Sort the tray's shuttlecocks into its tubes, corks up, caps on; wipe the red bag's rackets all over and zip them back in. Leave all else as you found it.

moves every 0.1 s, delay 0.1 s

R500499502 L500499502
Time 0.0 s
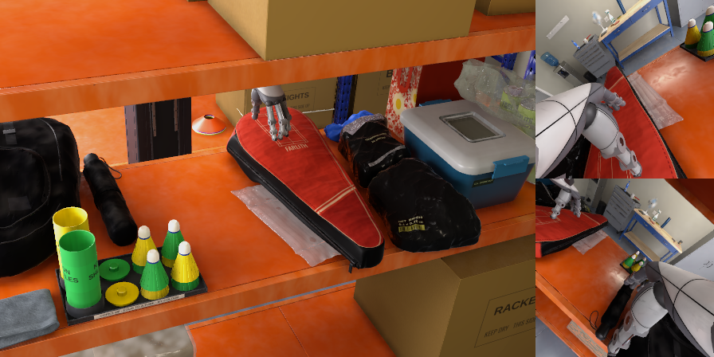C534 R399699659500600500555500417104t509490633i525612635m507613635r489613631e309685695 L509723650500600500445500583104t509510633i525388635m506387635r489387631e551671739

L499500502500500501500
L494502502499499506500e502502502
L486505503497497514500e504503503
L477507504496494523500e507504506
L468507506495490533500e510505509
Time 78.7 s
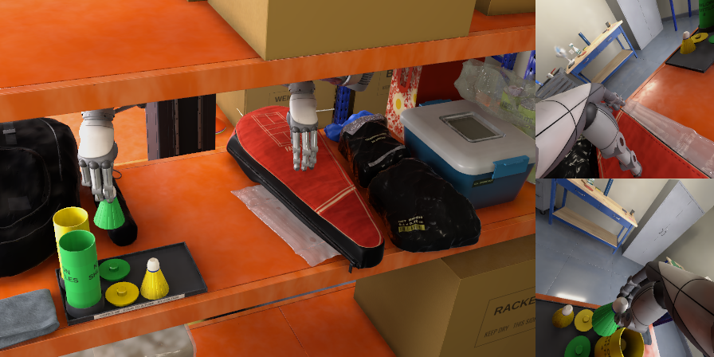C534 R425701532501600494503494400017t515530634i526565636m507559635r489545562e371676630 L529721613500600500485500599104t509510633i525388635m506387635r489387631e575703705

R479497473t500512497
R479500474499500501500t500512497r499501499
R483501478t500512497
R487502483t500512497
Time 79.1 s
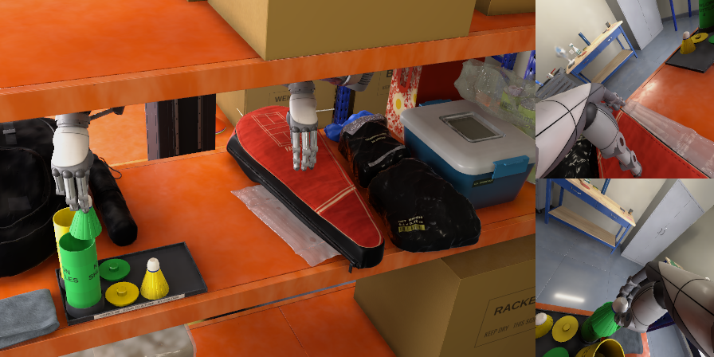C534 R416700520500600494503494400016t515530634i526565636m507559635r489546560e377676627 L529721613500600500485500599104t509510633i525388635m506387635r489387631e575703705

R492500491t500512497
Rt500512497
Rt500512497i498492497
Rt500512497m499497499
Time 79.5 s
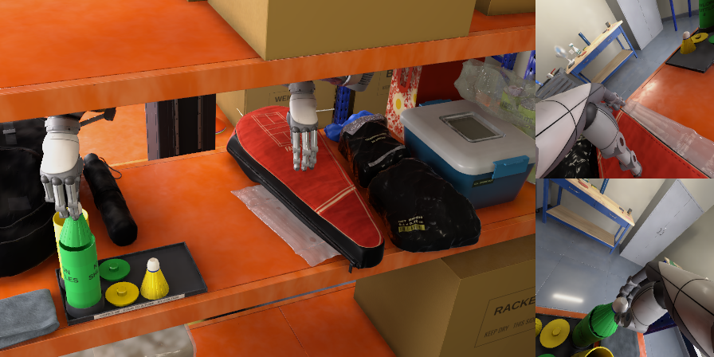C534 R413701516500600494503494400016t515530634i526565636m507559635r488546560e381676626 L529721613500600500485500599104t509510633i525388635m506387635r489387631e575703705

Rt500512497
Rt500512497m500497499
R501499502t500510498i499493498m500498499
R501499503t500508498m500499500
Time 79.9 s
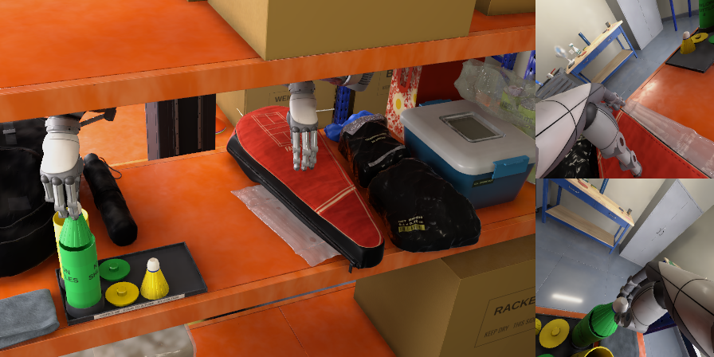C534 R413701516500600493503493400016t515530634i526565636m507559635r488546560e381676626 L529721613500600500485500599104t509510633i525388635m506387635r489387631e575703705

R501499503t500508498
Rt500508498
Rt500508498
Rt500509498
R500501501t500509498
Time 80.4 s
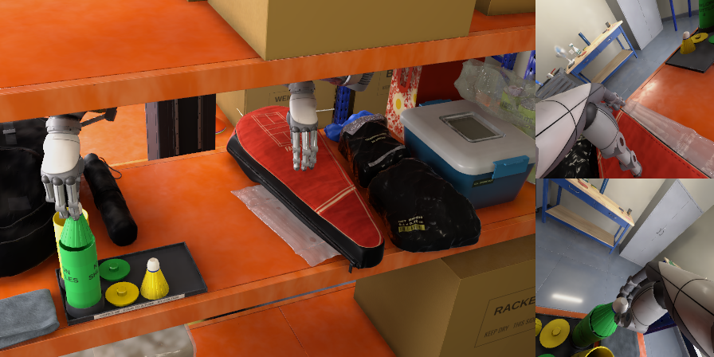C534 R413701516500600493503493400017t515529634i526565636m506559635r488546560e381677626 L529721613500600500485500599104t509510633i525388635m506387635r489387631e575703705

R500505501t500509498
R501509501t500509498
R501511501t500509498
R501517502t500509498e500508500
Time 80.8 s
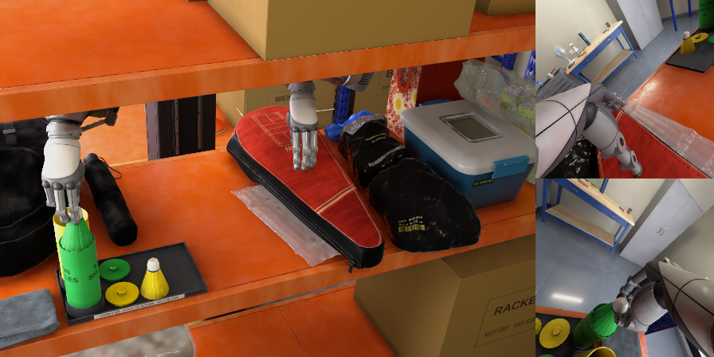C534 R413704516500600493503493400017t515529634i526565636m506559635r488546560e381678626 L529721613500600500485500599104t509510633i525388635m506387635r489387631e575703705

R500525502t500509498e498509500
R500527502t500509498
R500523502t499509498
R501514502t499509498
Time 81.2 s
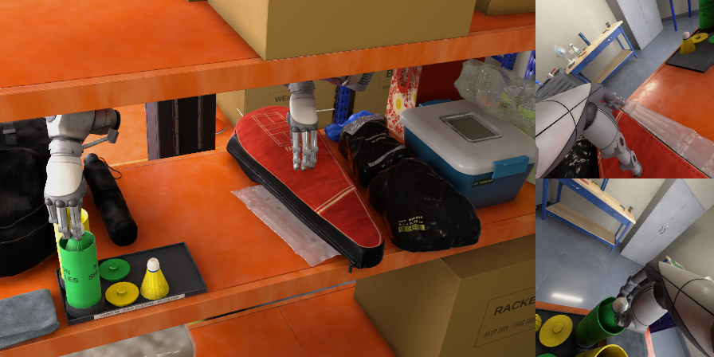C534 R413715516500600493503493400017t515529634i526565636m506559635r488546560e378681626 L529721613500600500485500599104t509510633i525388635m506387635r489387631e575703705

Rt499509498
R500499503t499509498
R500498503t499509498
Rt499509498
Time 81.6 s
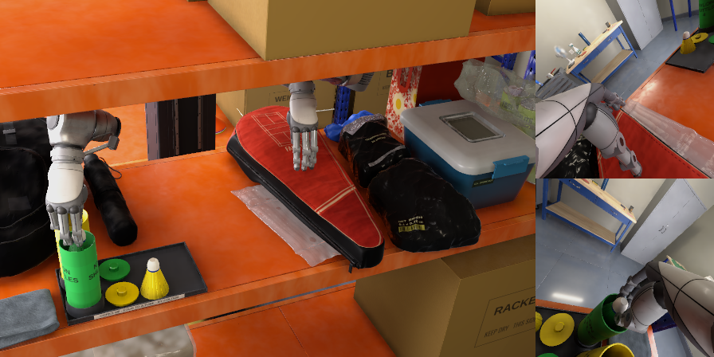C534 R413718516500600493503493400017t515529634i526565636m506559635r488546560e377683626 L529721613500600500485500599104t509510633i525388635m506387635r489387631e575703705

Rt500504499i499497499m500499500
Rt500501500i500499500m500499500
Rt500499500i500501500m500501500
hold
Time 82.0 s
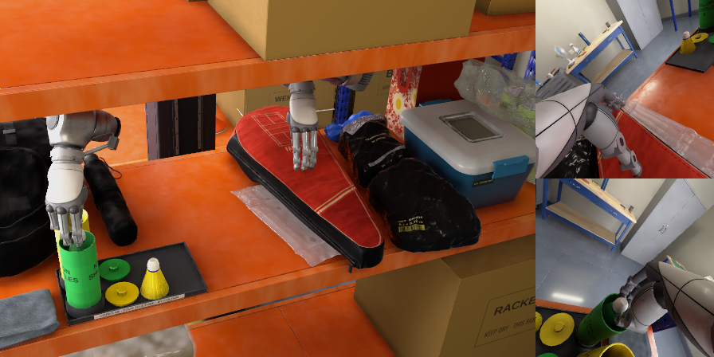C534 R413718516500600493503493400018t515528634i526566636m506559636r488546560e377683626 L529721613500600500485500599104t509510633i525388635m506387635r489387631e575703705

Rt500499500i500501500m500502500
Rt500499500i500501500m500502500
Rt499496500i500505500m500505500r500500501
Rt499493500i500509500m500512500r500498505
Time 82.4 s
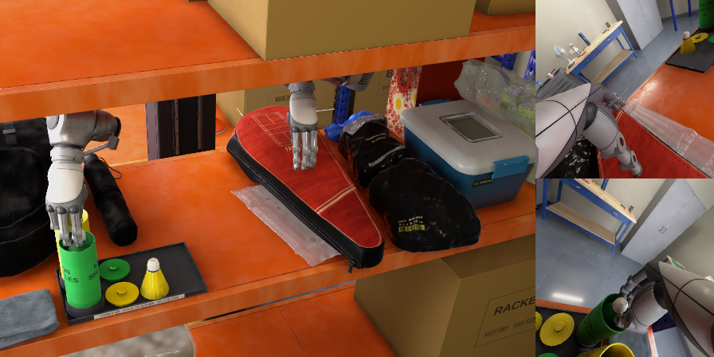C534 R413718516500600493503493400021t515527634i526567636m506562636r488546560e377683626 L529721613500600500485500599104t509510633i525388635m506387635r489387631e575703705

Rt499491500i500511500m500517500r500499506
Rt498490500i499511500m500517500r501499506
Ri499508500m500512500r501499506
Rt500497500m500506500
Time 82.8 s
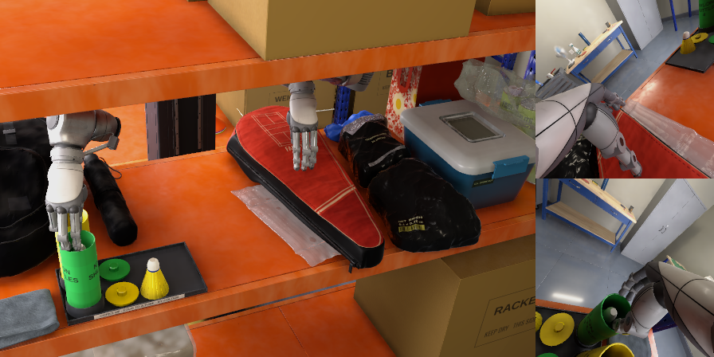C534 R413718516500600493503493400048t513517634i526580636m506580636r489545567e377683626 L529721613500600500485500599104t509510633i525388635m506387635r489387631e575703705

Rr500499503
Rt500501500
hold
hold
R501492502t500501500
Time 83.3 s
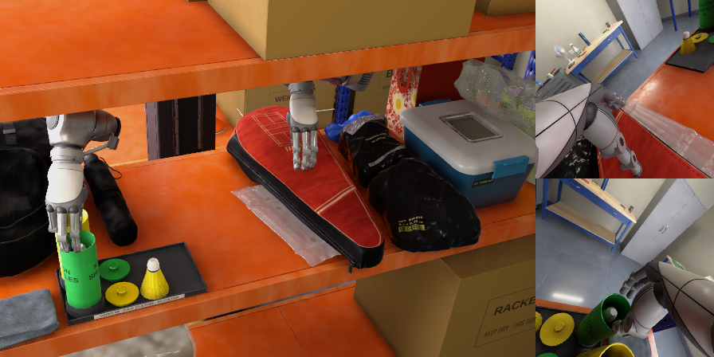C534 R413718516500600493503493400052t513516634i525583636m506584636r489543571e377683626 L529721613500600500485500599104t509510633i525388635m506387635r489387631e575703705

R502481503t500502500
R509478507
R521485513
R535493519
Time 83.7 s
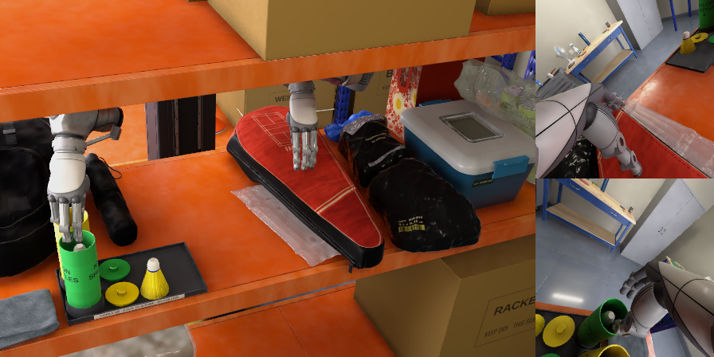C534 R416712517500600493503493400050t513517634i525583636m506584636r489543571e378681626 L529721613500600500485500599104t509510633i525388635m506387635r489387631e575703705

R545498523
R547505525
R545513525e510507497
R538522521500500499500
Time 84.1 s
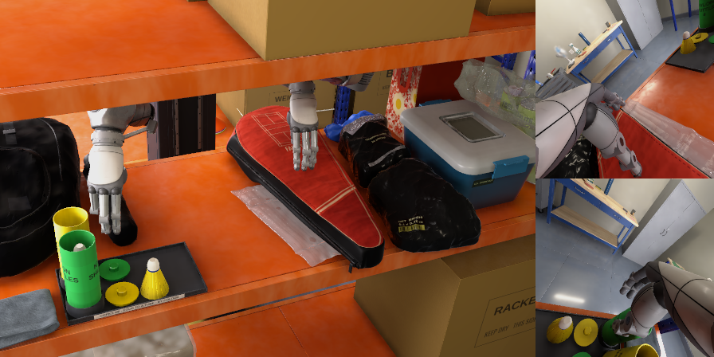C534 R434713525500600493503493400050t513517634i525583636m506584636r489543571e380682625 L529721613500600500485500599104t509510633i525388635m506387635r489387631e575703705

R528531516
R519538511
R513541508
R511538507
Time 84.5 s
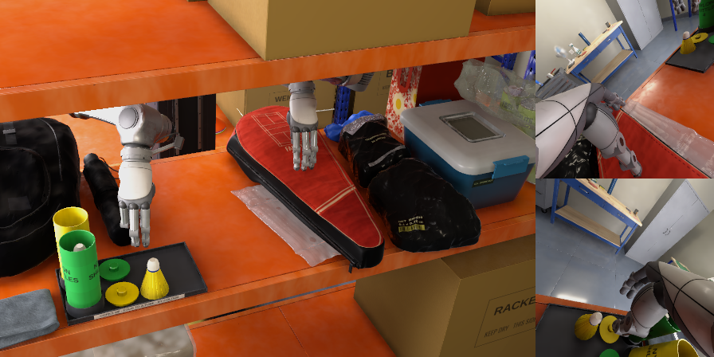C534 R445727530500600493503493400050t513517634i525583636m506584636r489543571e382688625 L529721613500600500485500599104t509510633i525388635m506387635r489387631e575703705

R508530506
R506519505
R502508503
R500500502
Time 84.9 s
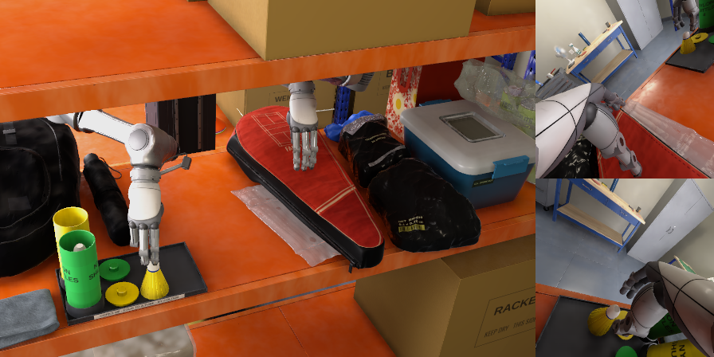C534 R449738532500600493503493400050t513517634i525583636m506584636r489543571e383695624 L529721613500600500485500599104t509510633i525388635m506387635r489387631e575703705

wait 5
R499498501
hold
R500498502
hold
